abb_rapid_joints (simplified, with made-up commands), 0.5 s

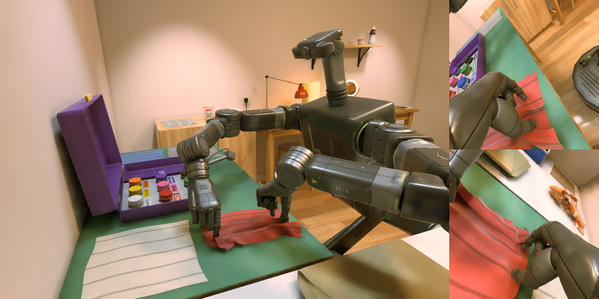R joints 107 0 -94 57 117 -57 -40, 579 147 22, 0 1 -100, 1 100 1, 26, tips 15 17 124, 15 71 126, 6 45 71, -10 40 63, -22 40 56. L joints 105 65 -90 125 112 -59 -36, 392 155 22, 0 -1 -100, 0 100 -1, 25, tips 15 -18 124, 15 -73 126, 6 -45 71, -10 -40 63, -22 -40 55. Torso joints 130. Base. Camera 719 739 440, -28 -91 -31, -95 31 -4
T_ROB_R: MoveAbsJ [107.0,0.1,-93.7,57.1,117.2,-57.2,-39.9], v10, fine, tool0;
T_ROB_R: g_MoveTo 25.9;
T_ROB_R: Set_thumb [14.8,17.1,124.3];
T_ROB_R: Set_index [15.5,71.1,126.2];
T_ROB_R: Set_middle [6.2,44.8,70.9];
T_ROB_R: Set_ring [-10.3,40.5,63.1];
T_ROB_R: Set_little [-21.7,39.7,55.6];
T_ROB_L: MoveAbsJ [105.0,65.3,-89.5,125.3,111.6,-58.6,-35.9], v10, fine, tool0;
T_ROB_L: g_MoveTo 25.3;
T_ROB_L: Set_thumb [14.6,-18.4,124.4];
T_ROB_L: Set_index [15.2,-72.8,126.2];
T_ROB_L: Set_middle [6.3,-44.5,71.1];
T_ROB_L: Set_ring [-9.9,-40.0,63.1];
T_ROB_L: Set_little [-21.8,-40.4,55.5];
Set_torso [129.8];
Set_base [0.0,0.0,0.0];

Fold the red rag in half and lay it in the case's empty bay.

T_ROB_R: MoveAbsJ [107.3,0.0,-93.4,56.9,117.3,-57.7,-39.9], v10, fine, tool0;
T_ROB_R: g_MoveTo 36.4;
T_ROB_R: Set_thumb [15.1,11.1,124.3];
T_ROB_R: Set_index [14.8,82.3,125.0];
T_ROB_R: Set_middle [6.2,43.5,74.2];
T_ROB_R: Set_ring [-10.2,40.2,65.9];
T_ROB_R: Set_little [-20.9,39.4,59.8];
T_ROB_L: MoveAbsJ [105.2,65.1,-89.1,125.2,112.0,-59.0,-35.7], v10, fine, tool0;
T_ROB_L: g_MoveTo 37.1;
T_ROB_L: Set_thumb [14.9,-10.5,124.1];
T_ROB_L: Set_index [14.6,-82.9,125.3];
T_ROB_L: Set_middle [6.3,-43.7,74.4];
T_ROB_L: Set_ring [-10.0,-40.1,65.7];
T_ROB_L: Set_little [-21.1,-39.3,59.2];
Set_base [0.0,-0.1,0.0];
